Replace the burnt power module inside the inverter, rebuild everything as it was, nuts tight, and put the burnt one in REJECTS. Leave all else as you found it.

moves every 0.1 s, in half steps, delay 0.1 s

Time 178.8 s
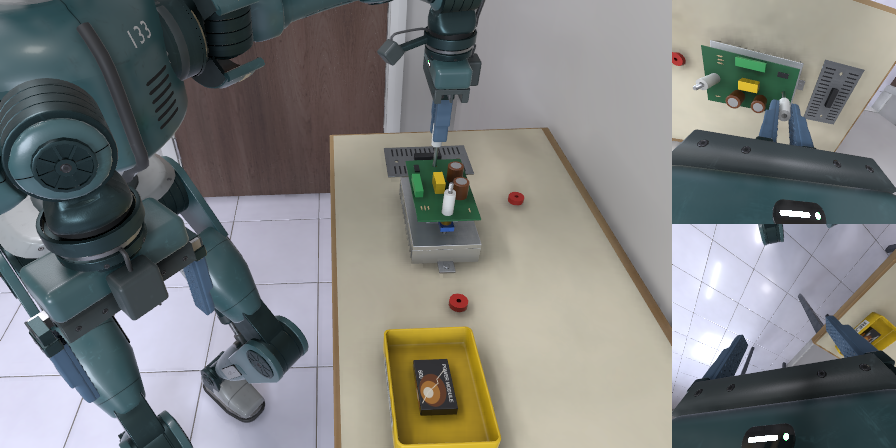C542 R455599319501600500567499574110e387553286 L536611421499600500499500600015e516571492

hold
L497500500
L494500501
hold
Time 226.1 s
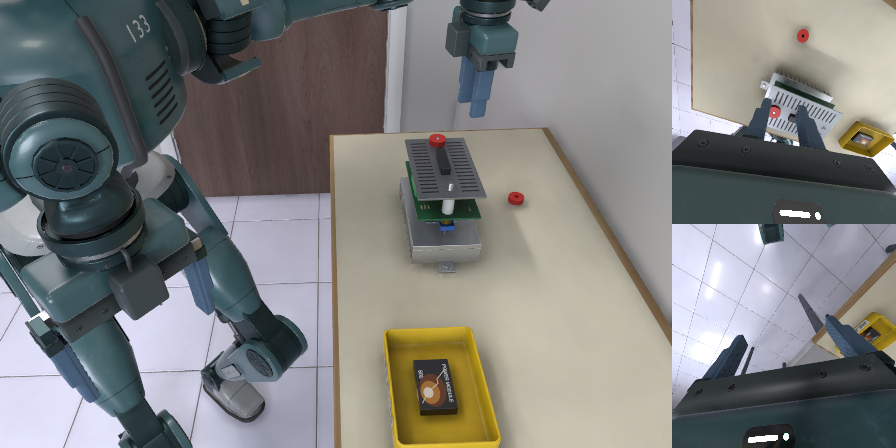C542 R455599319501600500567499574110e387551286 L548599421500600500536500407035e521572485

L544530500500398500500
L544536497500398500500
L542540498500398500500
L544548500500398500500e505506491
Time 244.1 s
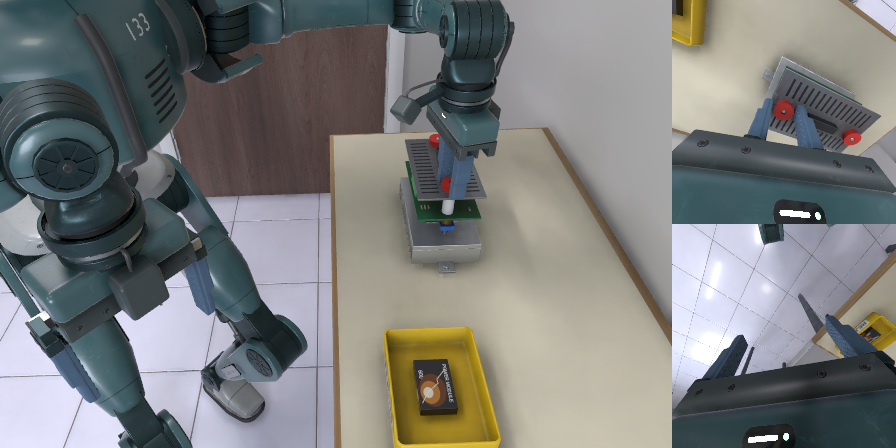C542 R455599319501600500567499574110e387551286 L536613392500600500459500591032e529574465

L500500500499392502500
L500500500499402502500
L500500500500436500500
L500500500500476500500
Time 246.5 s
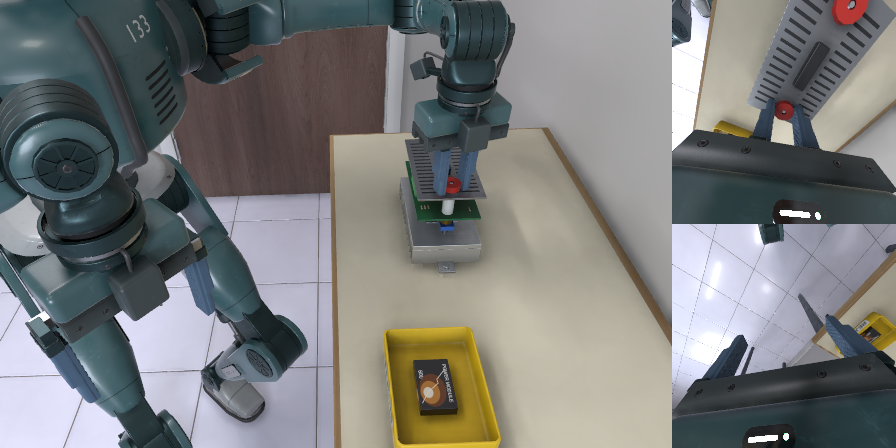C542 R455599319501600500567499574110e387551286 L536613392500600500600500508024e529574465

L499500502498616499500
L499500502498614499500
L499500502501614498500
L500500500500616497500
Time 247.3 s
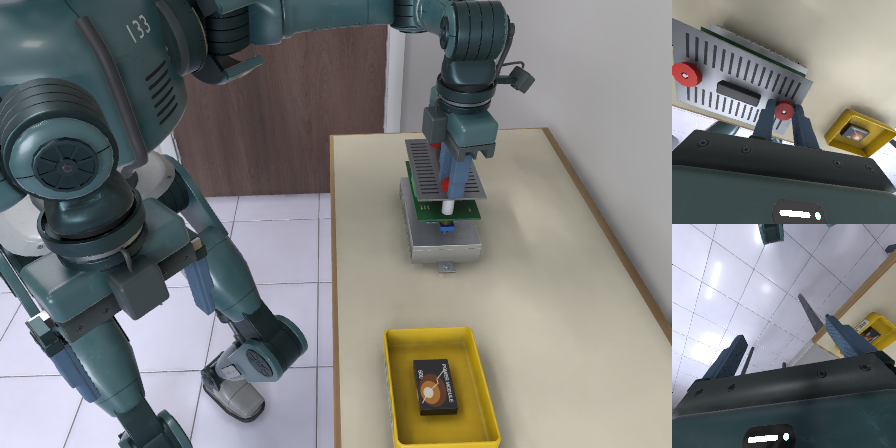C542 R455599319501600500567499574110e387550286 L536614392500600500498500400024e529574465

L500500500498614499500
L500500500500616500500
L500500500500616500500e500496500
L500500500500608500500
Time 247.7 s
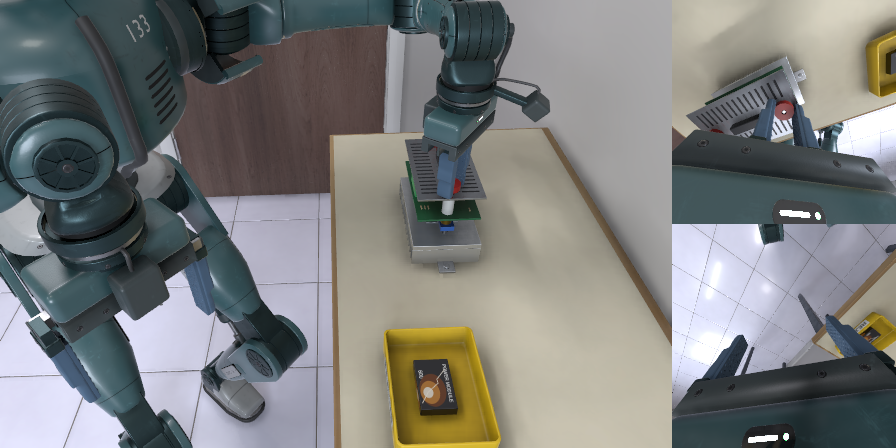C542 R455599319501600500567499574110e387550286 L536614392500600500425500434024e529574465

L500500500500570500500
hold
L500500500500506500500
hold
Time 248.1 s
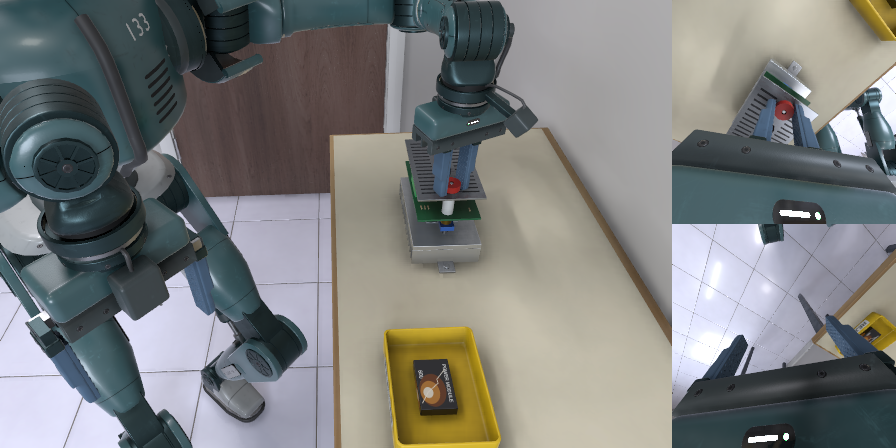C542 R455599319501600500567499574110e387550286 L536614392500600500409500460024e529574465

hold
L500500500500456500510
L500500500500412500508
L500500500500394500500
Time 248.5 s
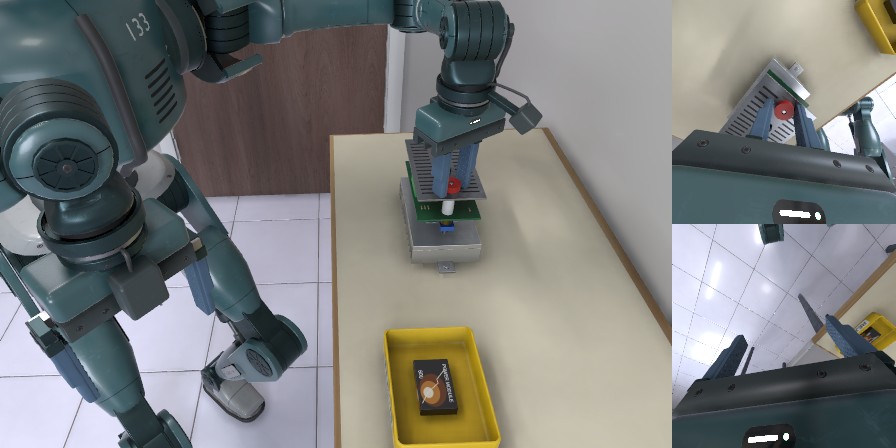C542 R455599319501600500567499574110e387550286 L536614392500600500425500434032e529574465

L500500500500394500500e500494503
L500500500500394500500
L500500500500394500500
L498500499499394502500
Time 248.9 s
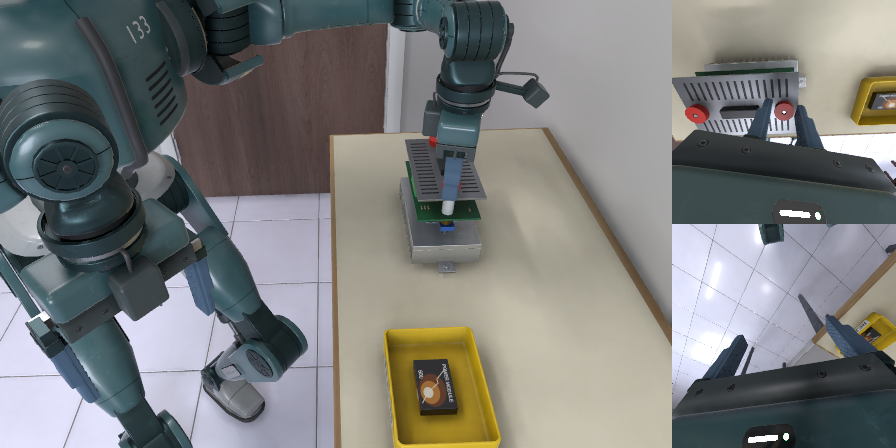C542 R455599319501600500567499574110e387551286 L536614392500600500493500400032e529574465

L500500500499392502500
L499500502500394500500
L500500500502394501500
L500500500502394501500e500494503
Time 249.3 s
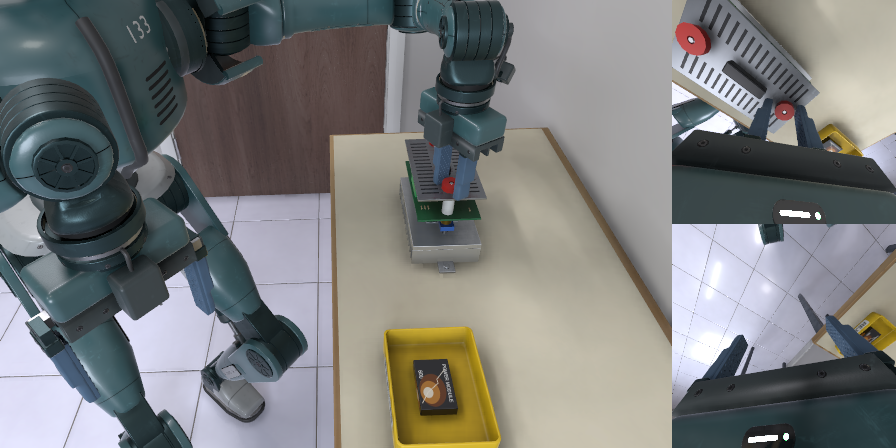C542 R455599319501600500567499574110e387551286 L536614392500600500566500425032e529574465

L500500500500392500500
L500500500500392500500
L500500500500392500500
L500500500500394500500
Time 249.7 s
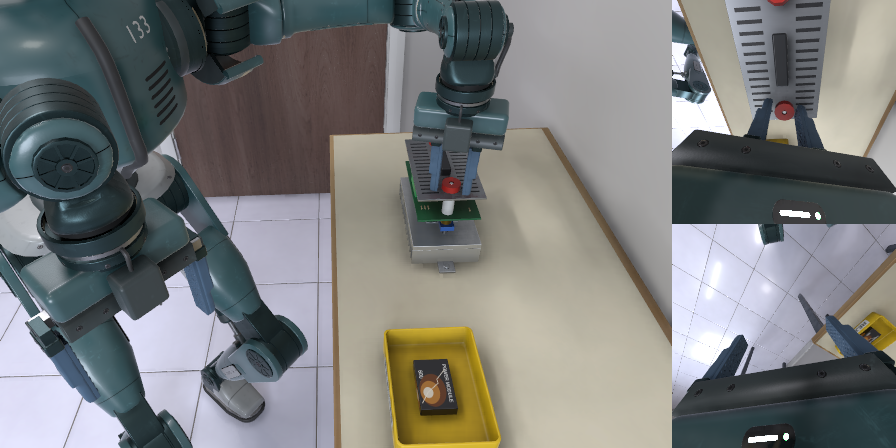C542 R455599319501600500567499574110e387551286 L536614392500600500600500494032e529574465

L500500500500394500500
L500500500499392502500
L500500500499394502500e500492500
L500500500500394500500
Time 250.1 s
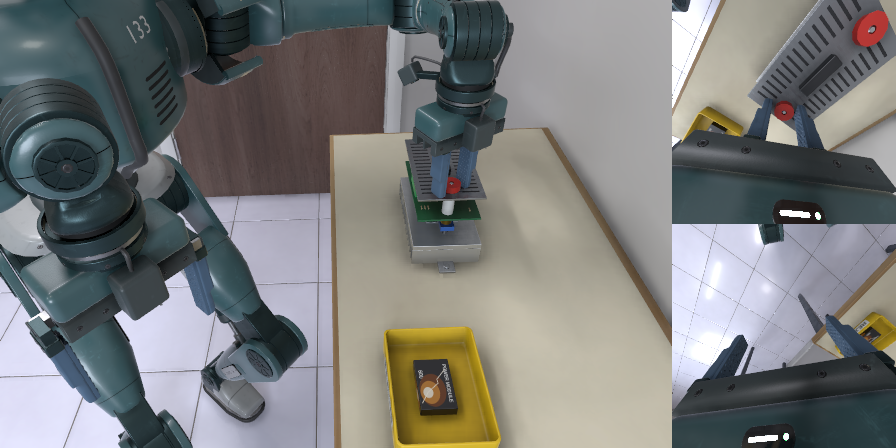C542 R455599319501600500567499574110e387551286 L536614392500600500575500566032e529574466

L500500500500392500500
L500500500500394503500
L500500500500392503500
L500500500500394500500
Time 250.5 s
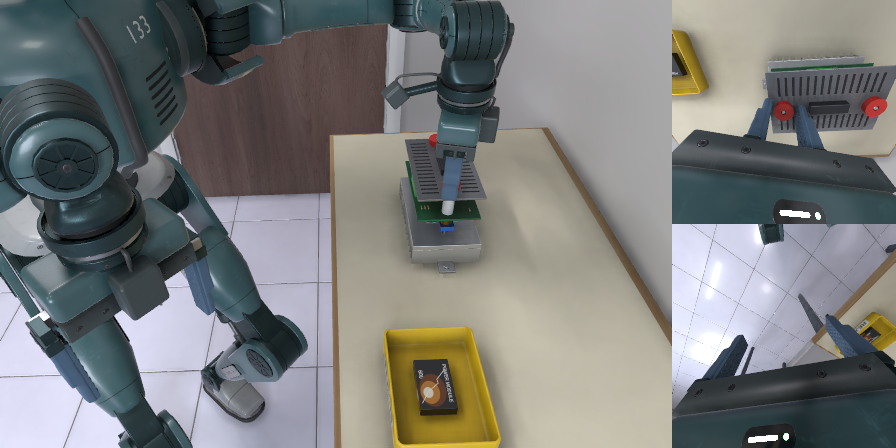C542 R455599319501600500567499574110e387551286 L536614392499600500506500600032e529574465

L500500500500394500500
L500500500500392500500e500496500
L500500500500392500500
L500500500500394500500
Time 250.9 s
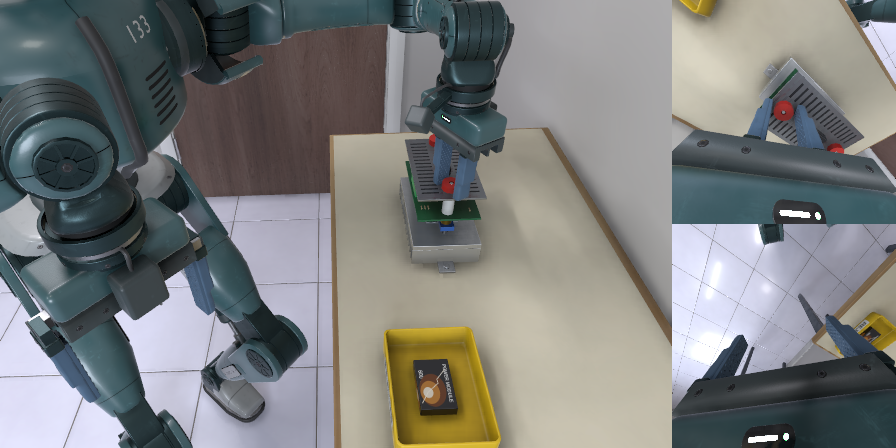C542 R455599319501600500567499574110e387551286 L536614392500600500434500575032e529574465

L500500500500402500500
L500500500500436500500
hold
L500500500500496500500
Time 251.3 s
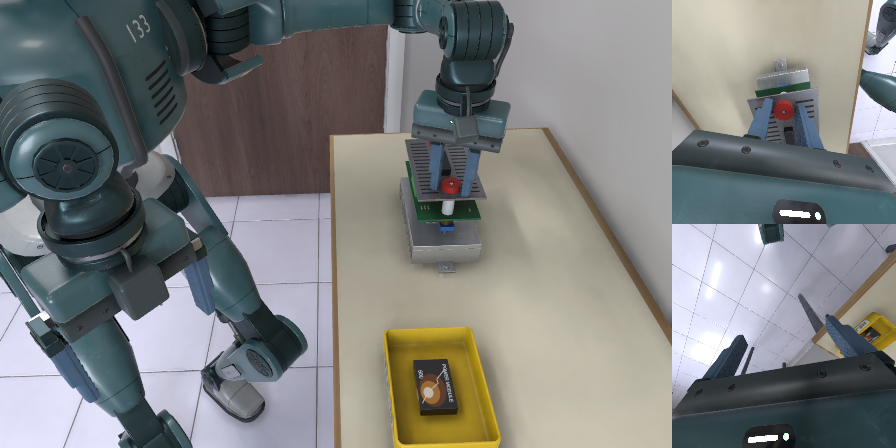C542 R455599319501600500567499574110e387551286 L536614392500600500407500536032e529574465

hold
L500500500500502500468
L500500500500510500500
L500500500500522500500
L498500499500558500500
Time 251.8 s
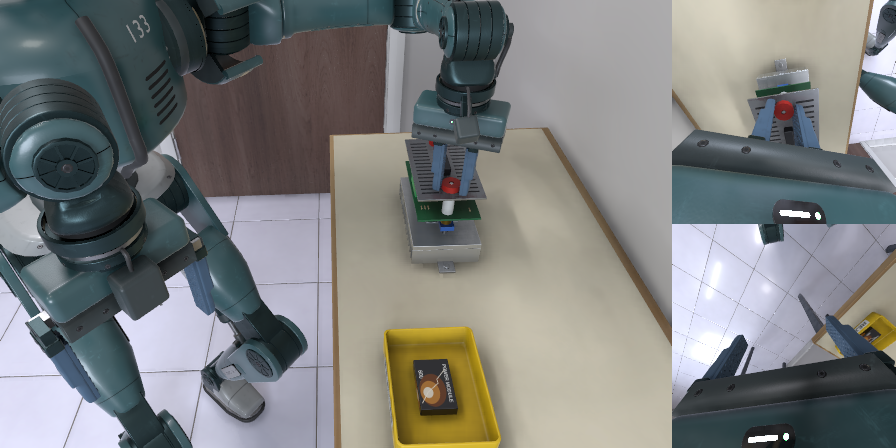C542 R455599319501600500567499574110e387551286 L536614392500600500408500540025e529574465

L500500500500594500500e500496500
L499500502500612500500
L499500502500614500500
L497500500500614500500
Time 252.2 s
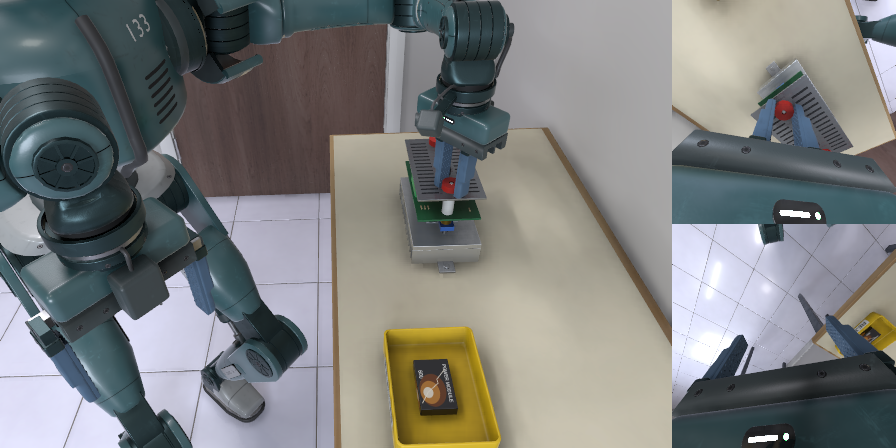C542 R455599319501600500567499574110e387550286 L536614392500600500453500588024e529574466

L498500499500614500500e500496503
L498500499500616500500
L499500502500610500500
L499500502500584500500
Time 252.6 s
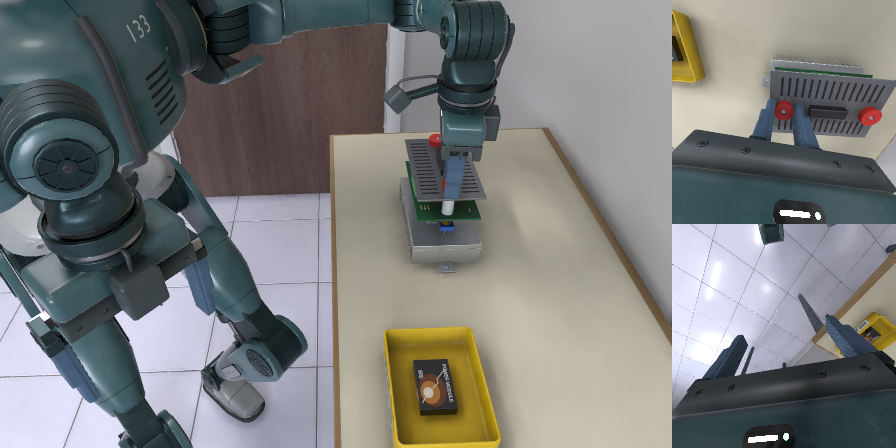C542 R455599319501600500567499574110e387551286 L536614392500600500533500594024e529574465

L499500502500556500500
L499500502500542500500
L497500500500540500500
L499500502500540500500
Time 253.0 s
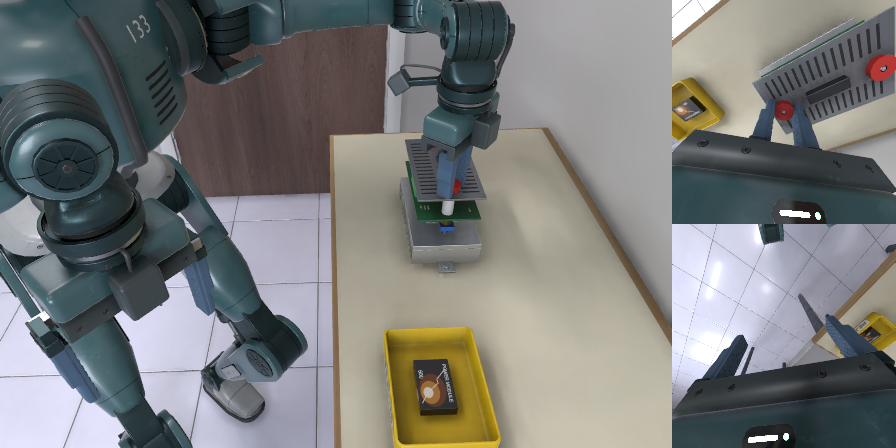C542 R455599319501600500567499574110e387551286 L536614392500600500566500575024e529574465

L499500502500544500500
L499500502498568499500
L499500502498598499500e499494504
L499500502500612500500
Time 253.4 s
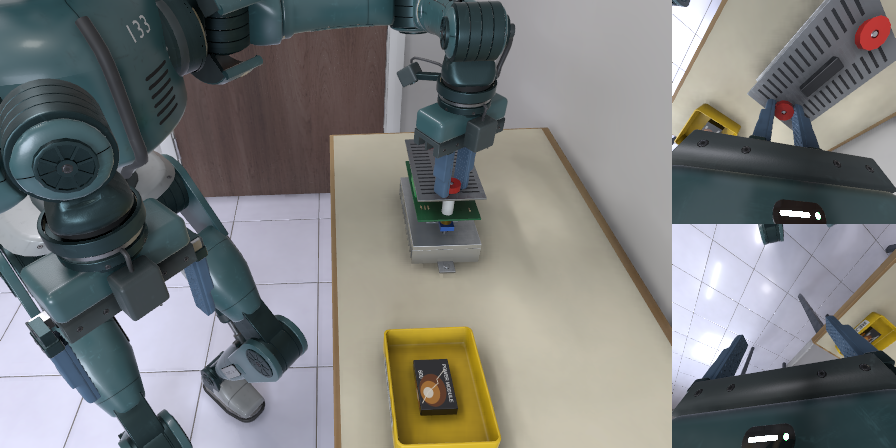C542 R455599319501600500567499574110e387551286 L536614392500600500592500538024e529574466

L499500502501610498500
L499500502501584498500
L499500502500558500500
L499500502500542500500
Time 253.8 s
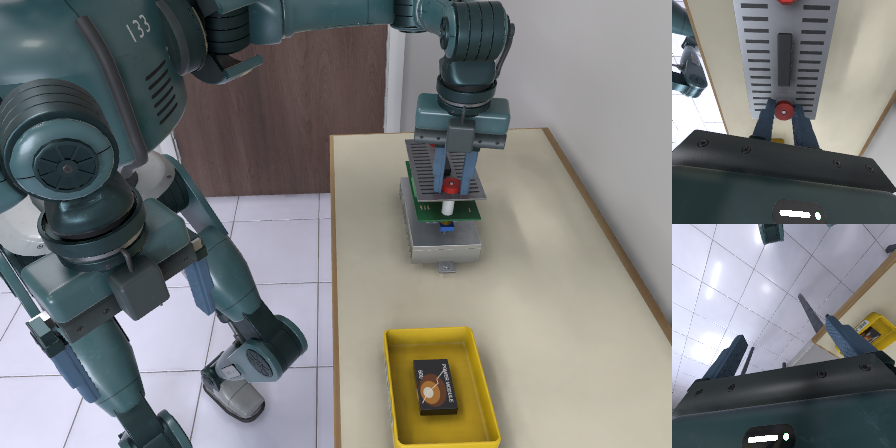C542 R455599319501600500567499574110e387551286 L536614392500600500596500472024e529574465

L499500502500540500500
L499500502500538500500
L499500502500540500500
L500500500500540500500
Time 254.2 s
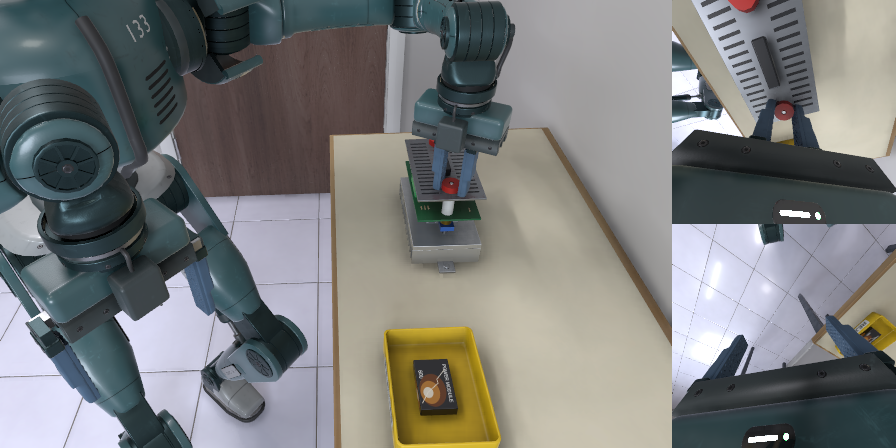C542 R455599319501600500567499574110e387551286 L536614392499600500584500446024e529574465

L500500500500538500500
L499500502498538499500
L499500502498540499500e499494504
L499500502500540500500
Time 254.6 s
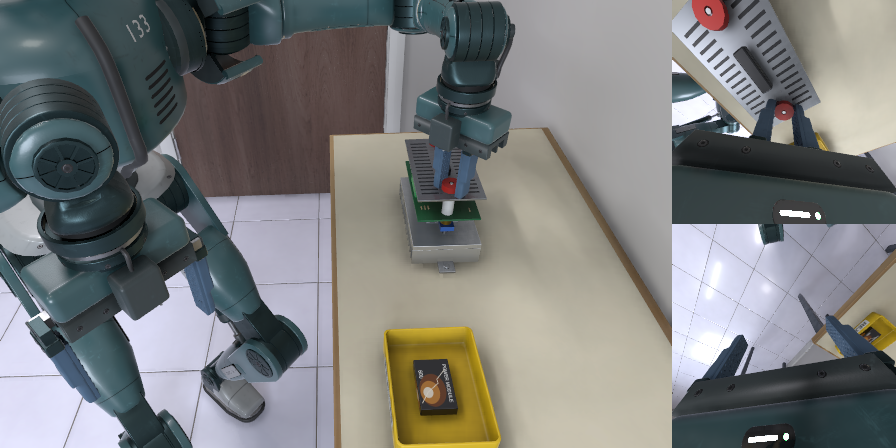C542 R455599319501600500567499574110e387551286 L536614392500600500566500425024e529574465

L500500500500544500500
L500500500500570500500
L500500500498598499500
L499500502498612499500
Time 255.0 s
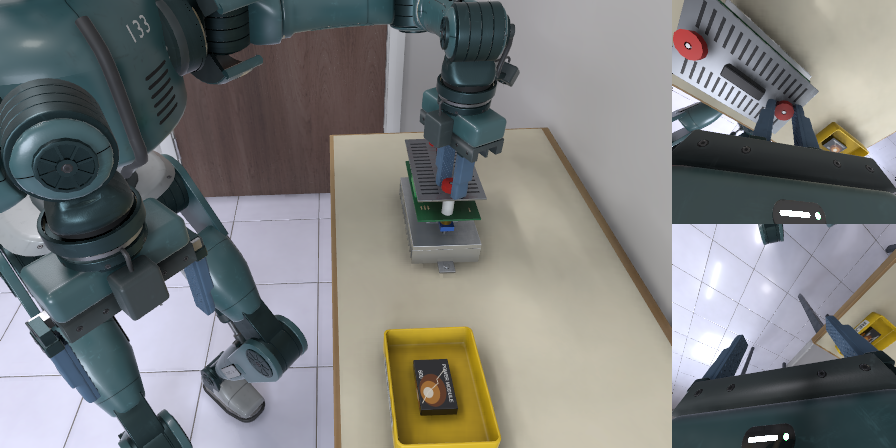C542 R455599319501600500567499574110e387551286 L536614392500600500529500404024e529574465

L499500502498616499500e499496504
L500500500498616499500
L500500500500610500500
L500500500500584500500
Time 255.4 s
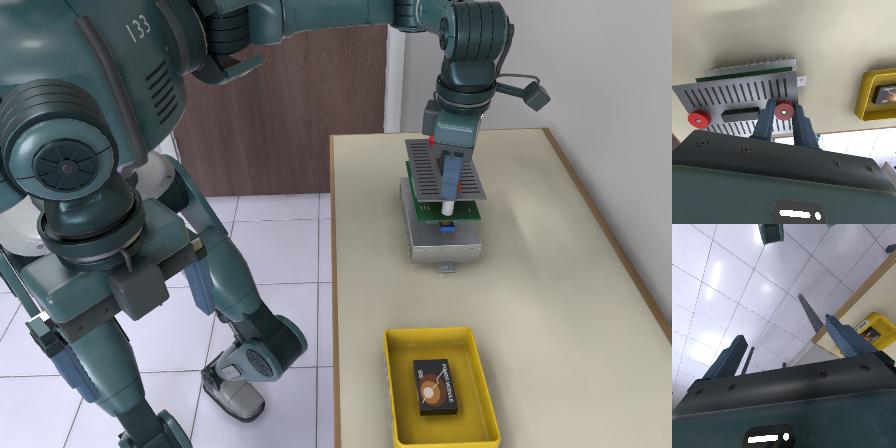C542 R455599319501600500567499574110e387551286 L536614392500600500450500414024e529574465

L500500500500558500500
L499500502500544500500
L500500500500540500500
L500500500500540500500
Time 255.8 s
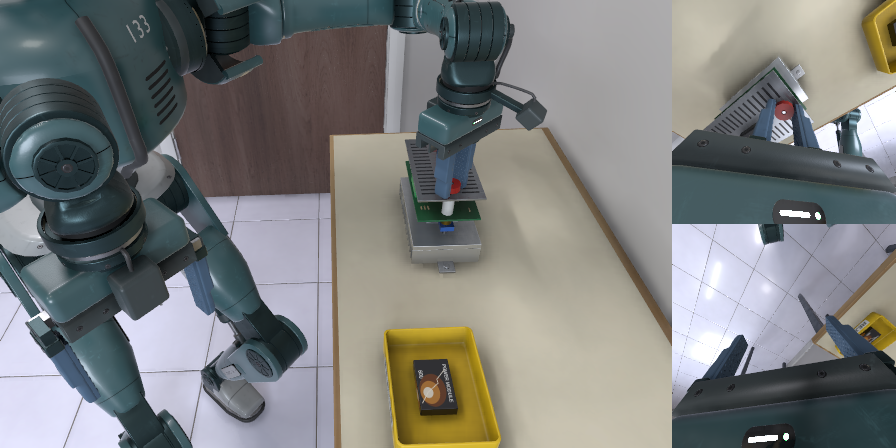C542 R455599319501600500567499574110e387551286 L536614392500600500419500441024e529574465

L500500500500538500500
L500500500500524500500
hold
hold
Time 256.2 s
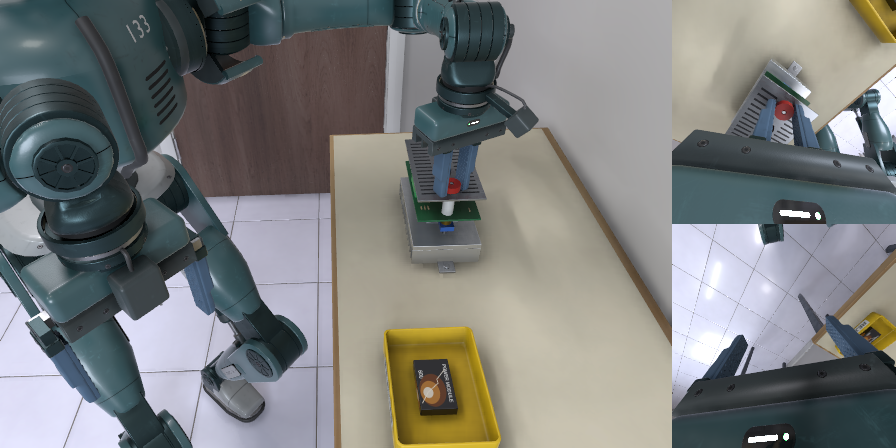C542 R455599319501600500567499574110e387551286 L536614392500600500409500459024e529575465

L500500500500460500510e500492500
L500500500500416500507
L500500500500394500500
L500500500500394500500
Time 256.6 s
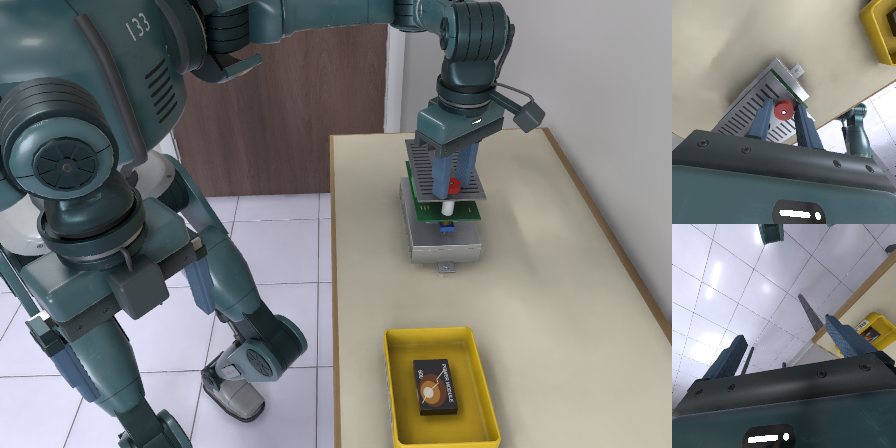C542 R455599319501600500567499574110e387550286 L536614392500600500431500427031e529574465

L500500500500392500500
L500500500500394500500
L500500500500392500500e500492503
L500500500500394500500
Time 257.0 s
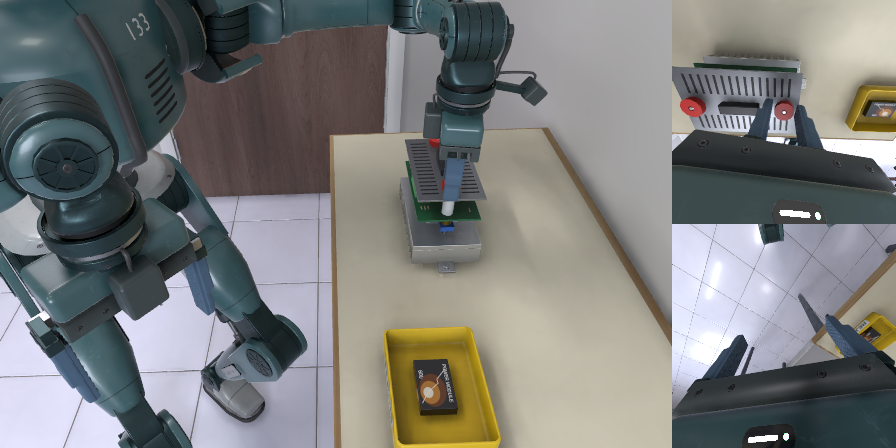C542 R455599319501600500567499574110e387550286 L536614392500600500503500400031e529574465

L500500500500394500500
L498500499499394502500
L500500500499394502500
L499500502502394501500
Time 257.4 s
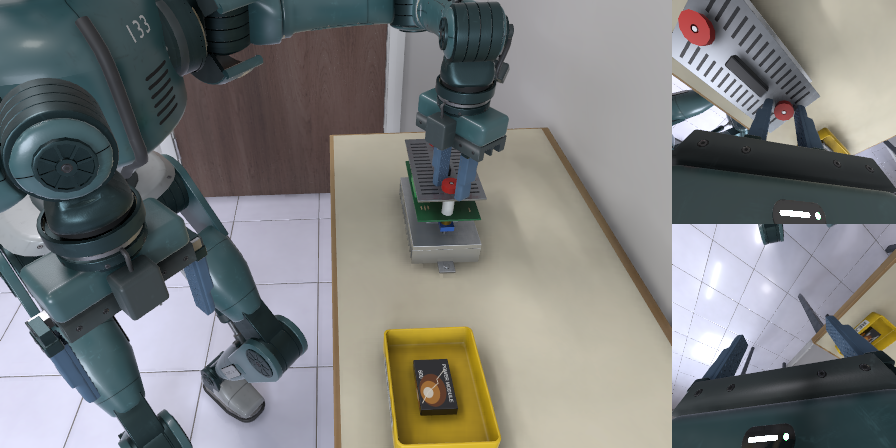C542 R455599319501600500567499574110e387551286 L536614392500600500573500431031e529574466

L500500500502392501500
L500500500500392500500
L500500500500392500500e500494500
L500500500500394500500
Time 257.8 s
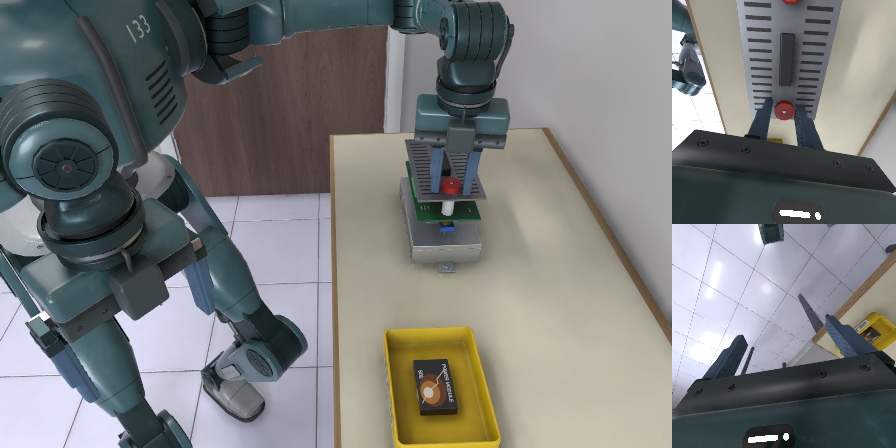C542 R455599319501600500567499574110e387550286 L536614392500600500600500503031e529574465

L500500500500394500500
L500500500500394500500
L500500500499394502500
L500500500499392502500
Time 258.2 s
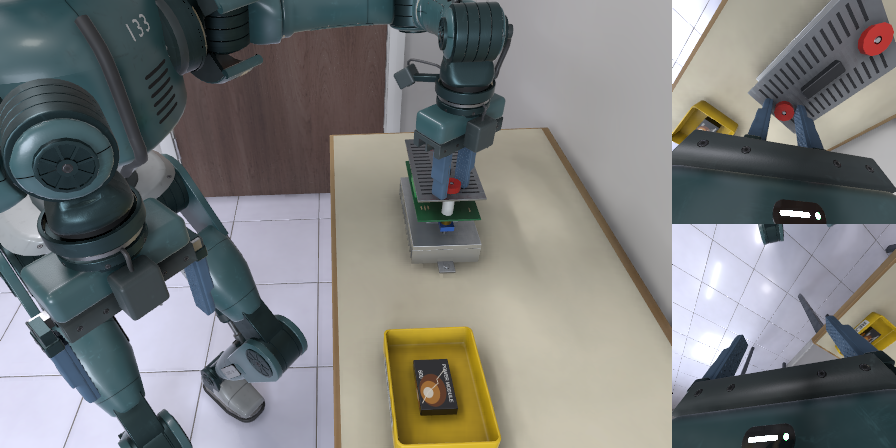C542 R455599319501600500567499574110e387550286 L536614392500600500569500572031e529574465

L500500500500392500500e500494503
L500500500502394501500
L500498500500394500500
L500500500500400500500
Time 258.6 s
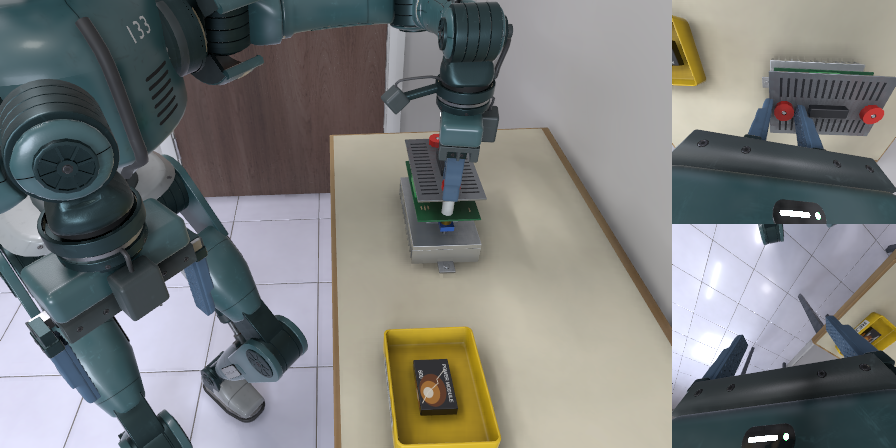C542 R455599319501600500567499574110e387551286 L536614392500600500497500600031e529574465

L500500500500436500500
L500500500
hold
L500500500500500500500
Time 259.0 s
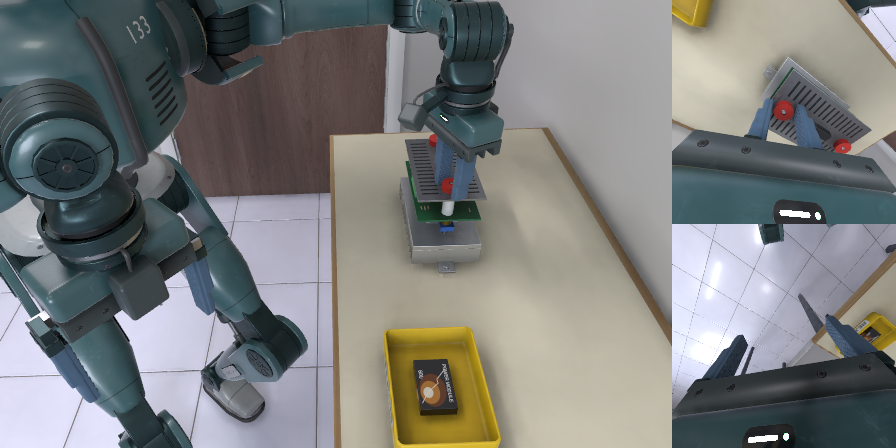C542 R455599319501600500567499574110e387551286 L536614392500600500460500592031e529574465

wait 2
L500500500500508500469
L500500500500522500500
L500500500500554500500
L500500500500582500500
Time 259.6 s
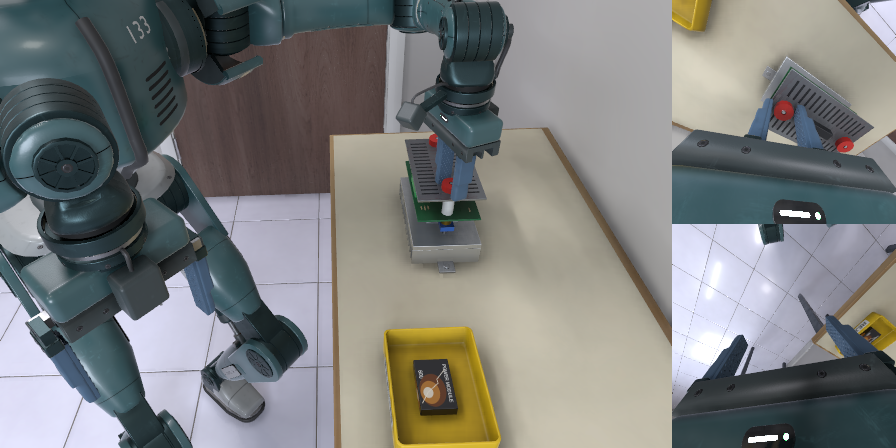C542 R455599319501600500567499574110e387551286 L536614392500600500471500596031e529574465

L500500500500596500500e500494500
L500500500500600500500
L500500500500600500500
L500500500500600500500
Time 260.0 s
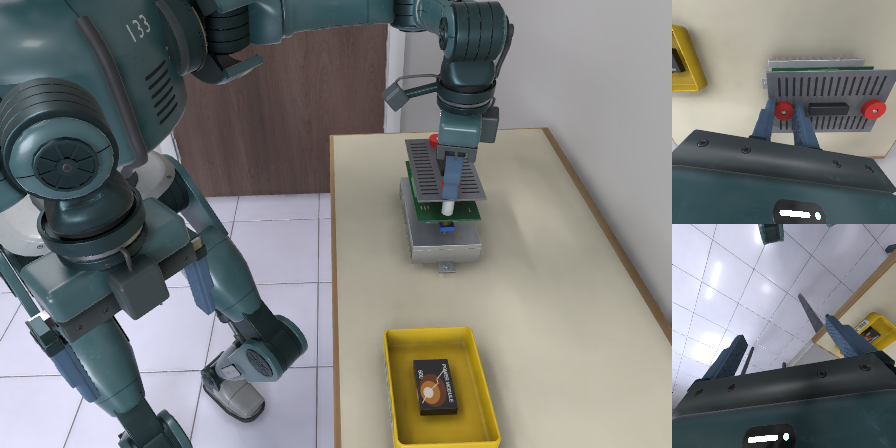C542 R455599319501600500567499574110e387551286 L536614392500600500539500592024e529574465

L500500500500602500500
L500500500500598500500
L500500500500576500500
L500500500500552500500
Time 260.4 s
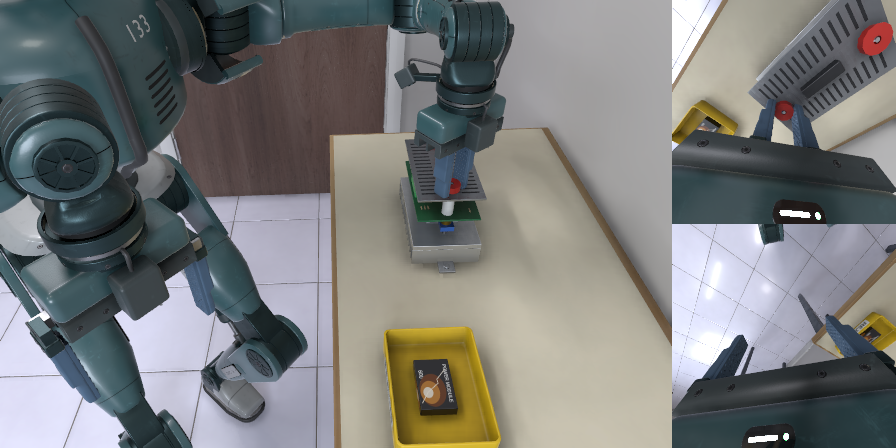C542 R455599319501600500567499574110e387551286 L536614392500600500589500545024e529575465

L500500500500540500500
L500500500500536500500e500494500
L500500500500536500500
L500500500500536500500
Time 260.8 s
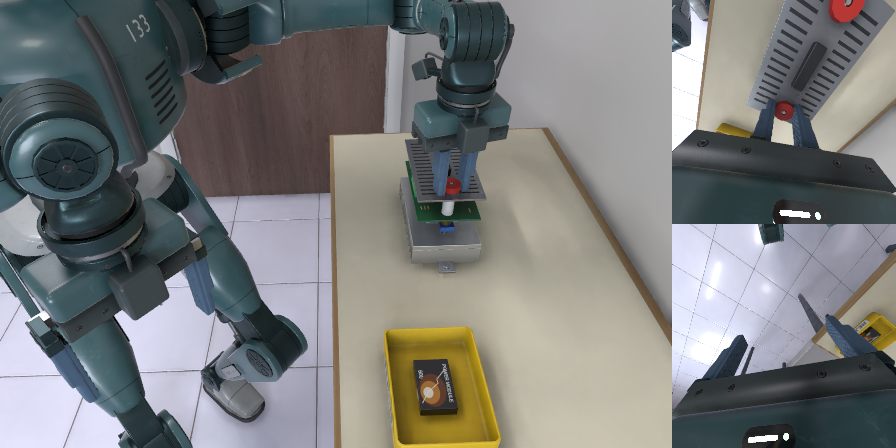C542 R455599319501600500567499574110e387550286 L536614392500600500598500519024e529574465

L500500500500536500500
L500500500500536500500
L498500499500536500500
L498500499500536500500
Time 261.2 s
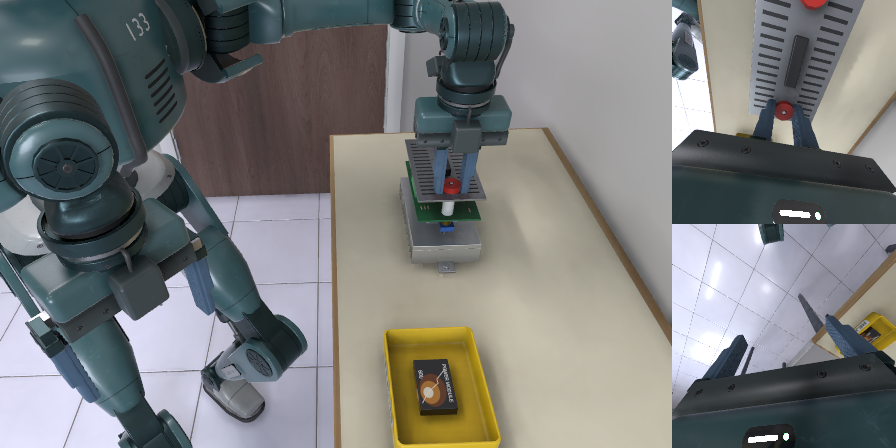C542 R455599319501600500567499574110e387550286 L536614392500600500600500494024e529574465

L498500499500536500500
L500500500500540500500
L500502500500564500500
L500502500500586500500
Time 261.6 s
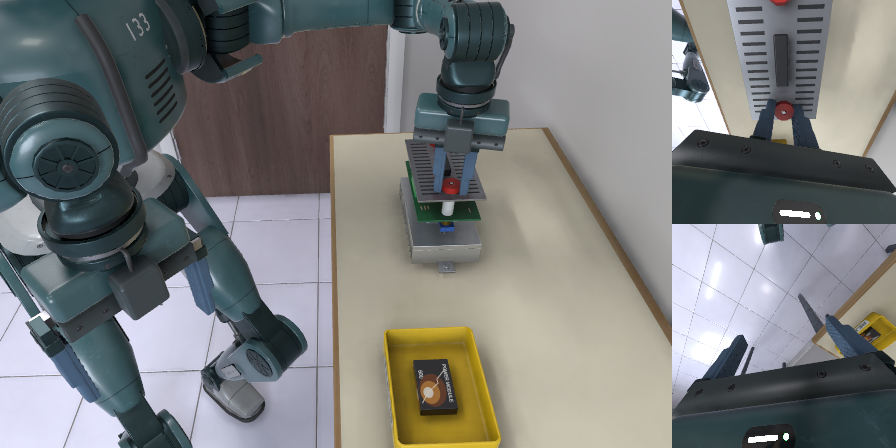C542 R455599319501600500567499574110e387550286 L536614392500600500594500467024e529574465

L498502499500582500500e500494503
L498500499500564500500
L498500499500544500500
L498500499499530502500
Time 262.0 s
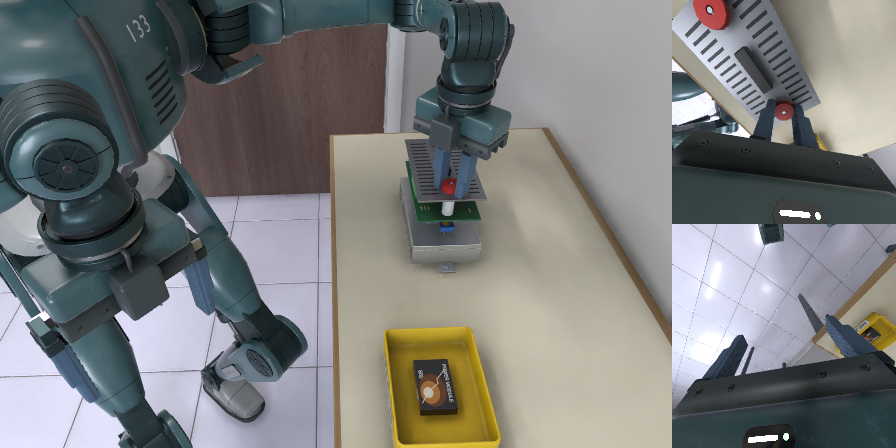C542 R455599319501600500567499574110e387551286 L536614392500600501566500425024e529574465

L498500499499524502500
L498500499498522499500
L498500499498520499500
L498500499500524500500
